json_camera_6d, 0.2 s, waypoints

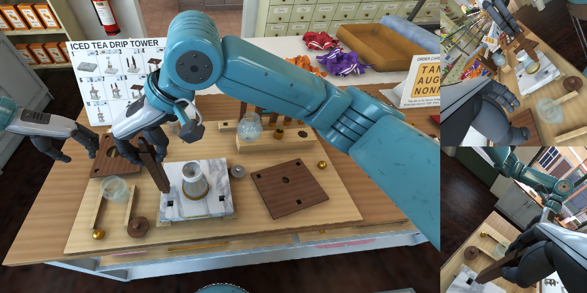R -135 20 375, 0 63 78, -100 -1 2, 16, tips 15 32 124, 25 63 125, 7 63 125. L -339 20 467, 0 63 78, -93 28 -22, 39, tips 15 -20 124, 24 -74 125, 6 -74 126. Base. Camera 1320, 0 -63 -78
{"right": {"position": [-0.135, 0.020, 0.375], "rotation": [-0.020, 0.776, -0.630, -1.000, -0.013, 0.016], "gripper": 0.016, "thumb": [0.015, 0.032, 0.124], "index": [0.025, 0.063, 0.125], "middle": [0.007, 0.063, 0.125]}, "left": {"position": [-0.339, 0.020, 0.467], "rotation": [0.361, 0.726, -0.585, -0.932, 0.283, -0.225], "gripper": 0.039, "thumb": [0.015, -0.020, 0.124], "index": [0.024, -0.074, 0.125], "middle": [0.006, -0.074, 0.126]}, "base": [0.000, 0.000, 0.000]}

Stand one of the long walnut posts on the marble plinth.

{"right": {"position": [-0.136, 0.048, 0.405], "rotation": [0.085, 0.774, -0.628, -0.996, 0.069, -0.050], "gripper": 0.001, "thumb": [0.017, 0.055, 0.115], "index": [0.022, 0.050, 0.121], "middle": [0.005, 0.051, 0.119]}, "left": {"position": [-0.339, 0.020, 0.467], "rotation": [0.362, 0.726, -0.585, -0.932, 0.283, -0.225], "gripper": 0.039, "thumb": [0.015, -0.019, 0.124], "index": [0.024, -0.073, 0.125], "middle": [0.006, -0.074, 0.125]}, "base": [0.000, 0.000, 0.000]}
